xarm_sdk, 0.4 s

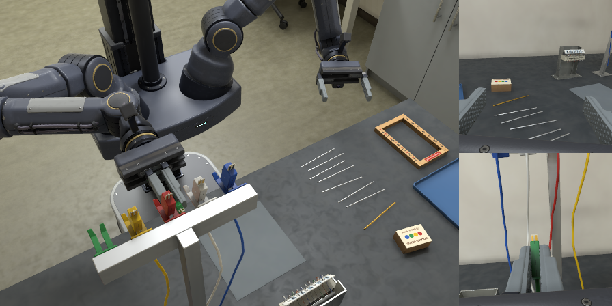R 607 -199 376, 100 0 -6, 0 -100 0, 9. L 395 400 176, 88 -48 -7, -48 -88 1, 110. Base. Camera 986 -323 936, -57 34 -75, 51 86 0
right.set_servo_cartesian([607.1, -199.3, 376.0, -179.8, -86.8, -0.3])
right.set_gripper_position(69)
left.set_servo_cartesian([395.3, 400.3, 176.1, 172.8, -85.9, -21.3])
left.set_gripper_position(850)
base.move(0.0, 0.0, 0.0)

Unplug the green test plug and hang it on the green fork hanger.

right.set_servo_cartesian([611.3, -268.2, 456.6, -0.2, -81.0, -179.9])
right.set_gripper_position(0)
left.set_servo_cartesian([395.3, 400.3, 176.1, 173.4, -85.9, -21.9])
base.move(-0.1, 0.0, 0.0)
